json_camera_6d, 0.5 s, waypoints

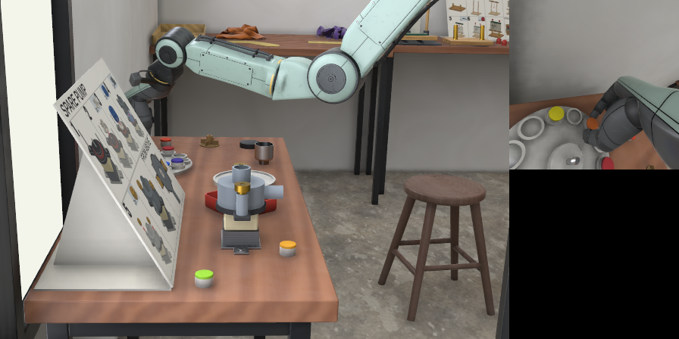R -267 -55 1706, -2 96 28, -70 -22 68, 13, tips 20 34 148, 21 78 150, 9 54 76, -14 51 67. Base. Camera 466, 2 -96 -28
{"arm": {"position": [-0.267, -0.055, 1.706], "rotation": [-0.711, 0.185, -0.678, -0.702, -0.216, 0.678], "gripper": 0.013, "thumb": [0.020, 0.034, 0.148], "index": [0.021, 0.078, 0.150], "middle": [0.009, 0.054, 0.076], "ring": [-0.014, 0.051, 0.067]}, "base": [0.000, 0.000, 0.000]}

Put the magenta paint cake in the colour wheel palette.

{"arm": {"position": [-0.269, -0.083, 1.717], "rotation": [-0.638, 0.199, -0.744, -0.770, -0.196, 0.608], "gripper": 0.025, "thumb": [0.020, 0.025, 0.148], "index": [0.020, 0.087, 0.150], "middle": [0.008, 0.053, 0.086], "ring": [-0.013, 0.049, 0.078]}, "base": [0.000, 0.000, 0.000]}
